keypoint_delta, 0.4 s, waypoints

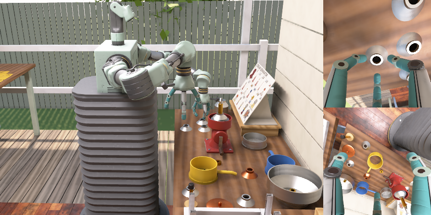R 85 510 1295, 0 100 0, 4 0 100, 142, tips 0 -82 147, 71 41 147, -71 41 147. L 246 808 1942, 0 100 0, 17 0 -99, 56, tips 0 36 146, 31 -18 147, -31 -18 147. Base. Camera 861, 0 36 93, 100 1 0

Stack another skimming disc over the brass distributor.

R500500500 L500519499499501512503500491t500496500i495503500m505503500 B500500500
